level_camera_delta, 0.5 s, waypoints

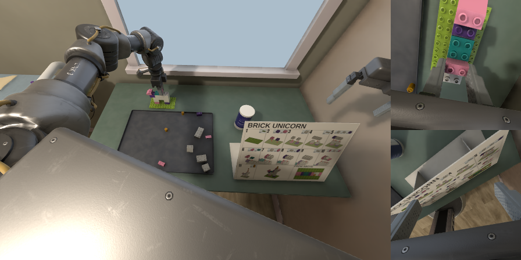R 456 309 274, 0 100 0, 92 0 -39, 110. L -200 592 635, 0 100 0, 5 0 100, 30. Head 23 58. Camera 696, 0 85 52, 100 0 0

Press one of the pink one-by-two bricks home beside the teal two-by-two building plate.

R499500501 L499507500500502499494
